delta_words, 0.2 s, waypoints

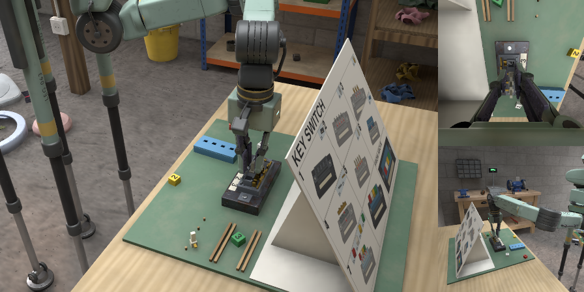R 60 553 705, 0 100 0, -92 0 40, 15. Base. Camera 642, 0 59 81, 100 1 0

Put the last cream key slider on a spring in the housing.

R left 3 up 25 near 4 tipaway 0 B501500500
